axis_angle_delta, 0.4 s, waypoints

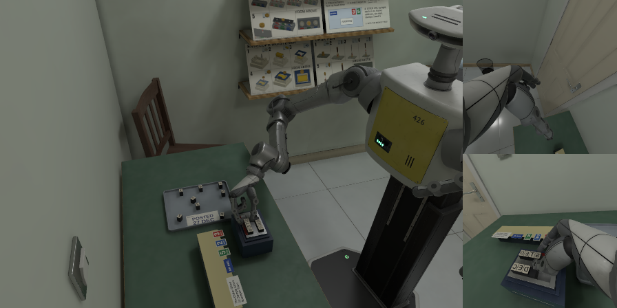R 549 -127 98, 10 70 -71, 99 -14 0, 10, tips 16 33 134, 16 71 136, 7 48 69, -11 45 62. L 501 378 583, 68 -32 -66, -19 -94 27, 104, tips 9 10 133, 25 -112 135, 6 -113 135, -11 -113 131. Base. Camera 888 542 939, -31 -73 -61, -92 39 0

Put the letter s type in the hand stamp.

right position: 0.2 0.0 0.7; gripper: 1.2; thumb: -0.1 -0.3 0.0; index: 0.0 -0.1 0.0; middle: 0.0 0.0 0.2; ring: 0.0 0.0 0.1
left position: 0.0 0.0 0.0
base: 0.0 0.0 0.0
